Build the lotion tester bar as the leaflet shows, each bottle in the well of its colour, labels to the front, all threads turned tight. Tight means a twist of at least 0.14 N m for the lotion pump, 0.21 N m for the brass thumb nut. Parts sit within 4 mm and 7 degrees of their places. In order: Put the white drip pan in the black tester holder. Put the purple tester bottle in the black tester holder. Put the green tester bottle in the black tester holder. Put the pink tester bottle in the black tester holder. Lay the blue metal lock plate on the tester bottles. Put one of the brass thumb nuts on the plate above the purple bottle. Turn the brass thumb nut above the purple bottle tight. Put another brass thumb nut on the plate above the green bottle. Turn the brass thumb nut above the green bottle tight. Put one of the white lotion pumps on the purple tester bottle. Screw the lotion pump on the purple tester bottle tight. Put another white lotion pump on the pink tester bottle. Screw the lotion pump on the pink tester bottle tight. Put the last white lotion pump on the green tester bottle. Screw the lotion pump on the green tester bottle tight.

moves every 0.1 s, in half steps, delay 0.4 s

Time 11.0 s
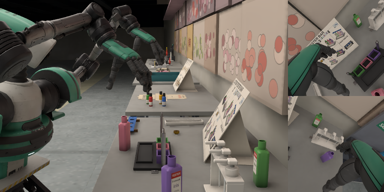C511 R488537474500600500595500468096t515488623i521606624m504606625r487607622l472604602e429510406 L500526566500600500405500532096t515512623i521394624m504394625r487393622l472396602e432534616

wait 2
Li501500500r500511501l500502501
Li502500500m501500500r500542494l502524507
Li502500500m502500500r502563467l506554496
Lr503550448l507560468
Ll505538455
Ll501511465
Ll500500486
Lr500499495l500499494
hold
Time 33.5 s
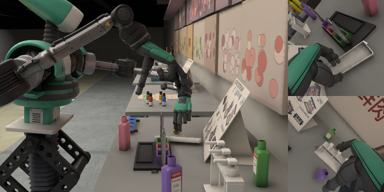C511 R510538464500600500598500518096t515488623i523606624m506606625r490540566l479539560e415530442 L537601592501600500527500596025t515473624i523433625m506434625r490460566l479461560e475542655

Lt501493498i500502499m500503498r500500499l500500498
Lt501488497i499504499m500506498r500500497l500500497
Lt501486496i499506499m500507498l501500497
Lt501489497i499505499r500500497l501500497
Lt501492497i500504498m500505498r500500497
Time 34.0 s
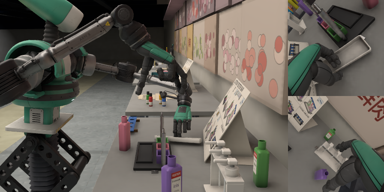C511 R510538464500600500598500518096t515488623i523606624m506606625r490540566l479539560e415530442 L537610591501600500526499597016t515469624i523438625m506439625r490460566l479461560e475546653

Li500503499m499506498l500500498
Lt501492497r500500497l500500498
Ll500500498
Lm500506498r500499497l500499498
Li500503499
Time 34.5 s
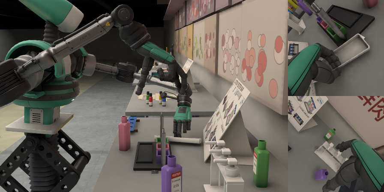C511 R510538464500600500598500518096t515488623i523606624m506606625r490540566l479539560e415530442 L537610591501600501526499597000t516459622i523443623m506444623r491460561l479461555e475546653

Ll500499499
Lt500491497r499499499l500499499
Lm500506498
Lr499499499l500499499
hold
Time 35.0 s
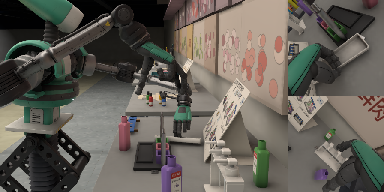C511 R510538464500600500598500518096t515488623i523606624m506606625r490540566l479539560e415530442 L537610591501600500526499597000t516459622i523444624m506445624r491459557l479460552e475546653

hold
Lt501490496i499503499m499507497r500498499
hold
L499502502
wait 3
L500486500e503486504
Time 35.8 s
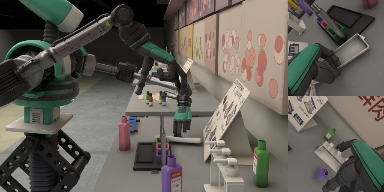C511 R510538464500600500598500518096t515488623i523606624m506606625r490540566l479539560e415530442 L536610591501600500526499597000t516459622i523444623m506445624r490457556l478458551e475546653

L500470500
L500458500
L500462500
L500476500
hold
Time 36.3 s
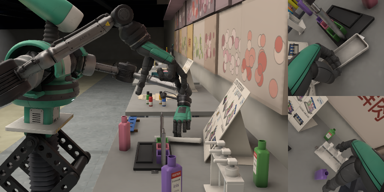C511 R510538464500600500598500518096t515488623i523606624m506606625r490540566l479539560e415530442 L536610591501600500526499597000t516459622i523444623m506445624r490457556l478458551e475545653

hold
L500498500t500492498i499505499
hold
Li499506498m500507496
Lt500491497i499507498m500508496
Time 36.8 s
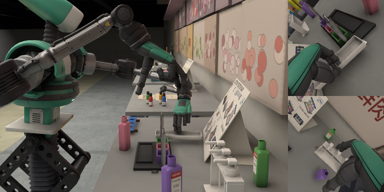C511 R510538464500600500598500518096t515488623i523606624m506606625r490540566l479539560e415530442 L536603591501600501526499597000t516458622i523443624m506446624r490457556l478458551e475542655

L498498499
hold
L500498500
hold
hold
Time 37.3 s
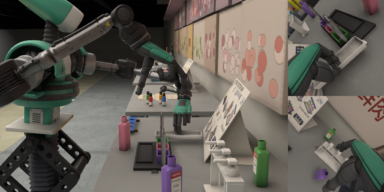C511 R510538464500600500598500518096t515488623i523606624m506606625r490540566l479539560e415530442 L536602591501600501526499597000t516458622i523443624m506446624r490457556l478458551e475542655

hold
L499478502
L498458503
L500442504
L500440504
L498438503e500468509
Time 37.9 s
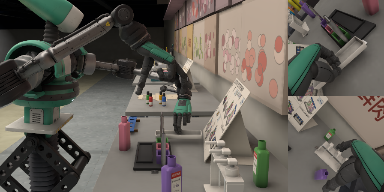C511 R510538464500600500598500518096t515488623i523606624m506606625r490540566l479539560e415530442 L536602591501600501526499597000t516458623i523443625m507446624r490457556l478458551e475542655

L498440503
L500444504
L500452504
L498470503
hold
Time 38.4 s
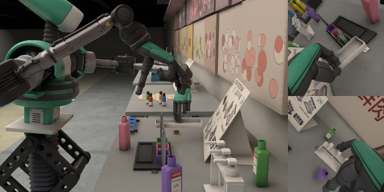C511 R510538464500600500598500518096t515488623i523606624m506606625r490540566l479539560e415530442 L536588592501600501526499597000t516458623i523443625m507446624r490457556l478458551e475536657

hold
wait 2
L500476500
L500452500
L499430497
L496430495500498500500e504466497
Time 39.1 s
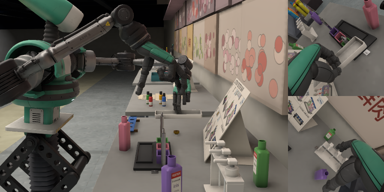C511 R510538464500600500598500518096t515488623i523606624m506606625r490540566l479539560e414529442 L536580593501600501526499597000t516458623i523443625m507446624r490457556l478458551e475532658

L481436480500490500500
L467448465500480500500
L453456449497470501500
L445460442496464500500
L439466437494460499500
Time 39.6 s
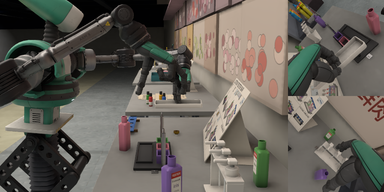C511 R510538464500600500598500518096t515488623i523606624m506606625r490540566l479539560e414529442 L535567592501600501525499597000t516458623i523443625m507446624r490457556l478458551e475528658

L438472434494456499500e481474526
L438480434493454501500e483464518
L437488433493452501500e488466509
L437494433494452499500e493464501
L434508434496450500500
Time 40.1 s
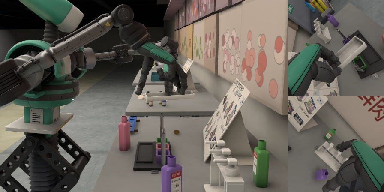C511 R510538464500600500598500518096t515488623i523606624m506606625r490540566l479539560e414529442 L522557578502600498496502600000t516458623i523443625m507446624r490457556l478458551e471522665

L437520436497450498500
L439532437497450498500
L447548443495448497500
L454562451495448497500
L464574462496450495500t499491497i500506498m499508496
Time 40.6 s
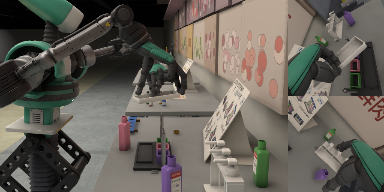C511 R510538464500600500598500518096t515488623i523606624m506606625r490540566l479539560e415530442 L507556561505600496455506589000t516458623i523443625m507446624r490457556l478458551e468513666

L473580471496452495500
L481586480496452495500e533532424
L488588489497454496500
L494588494498458495500
L497588498500462496500
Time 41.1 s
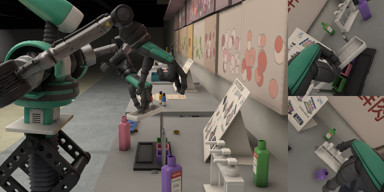C511 R510538464500600500598500518096t515488623i523606624m506606625r490540566l479539560e415530442 L495571549510599496422511562000t516458623i523444625m507447624r490457556l478458551e475510653

L498574499499468497500e512546449
L500556500499476497500e506532460
L500528500
L497510501501496498500
hold
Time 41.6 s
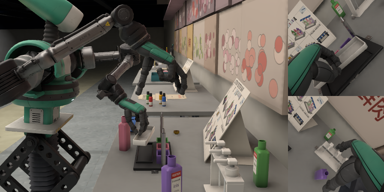C511 R510538464500600500598500518096t515488623i523606624m506606625r490540566l479539560e415530442 L494593547515599499406515529000t516458623i524444625m506447624r490457556l478458551e482522636

hold
hold
L503508499501498503500
L504518500502494505500
L504526500
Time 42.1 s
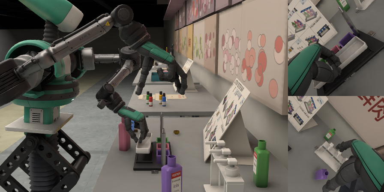C511 R510538464500600500598500518096t515488623i523606624m506606625r490540566l479539560e414529442 L493599547517599499404517521000t516458623i524444625m506447624r490457556l478458551e482526630

L503528499
L500528500500498500500
L497526501t499492497i499504498m499506496
Lt500497499i500501500m500502499
L500504500t500501500i500499500m500499500
Lt500502500i500499500m500499500
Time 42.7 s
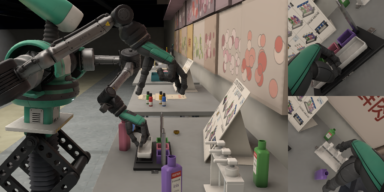C511 R510538464500600500598500518096t515488623i523606624m506606625r490540566l479539560e414529442 L494604547514599501403514519000t516458623i524444625m506447624r490457556l478458551e482529629

Lt500502500i500498500m500498500
Lt500502500i500498500m500498500
Lt500505500i500495500m500494500r500501501l500501501
Lt499506501i500497500m500494500r500501502
Lt499506501i500497500m500495500r500502506l501502505
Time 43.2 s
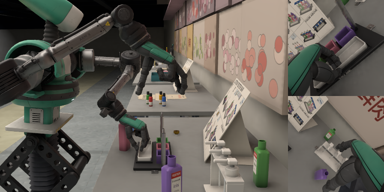C511 R510538464500600500598500518096t515488623i523606624m506606625r490540566l479539560e414529442 L494607547514599501403514518002t516460623i524442625m506445625r490457556l478458551e482531628

L500500500t499504501r500501504l501501504
Lr500501506l501502504
Lt500502500r500501505l500500504
hold
Lt500501500l500500502
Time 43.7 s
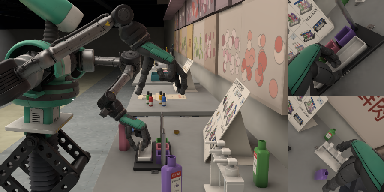C511 R510538464500600500598500518096t515488623i523606624m506606625r490540566l479539560e414529442 L494607547514599501403514518014t516466624i524438625m506438625r490458558l478460553e482531628

Lr500500501
hold
L500484500
L500456500e501472510
L504422505499500502500e500450521
L507392513501502503500e496436537
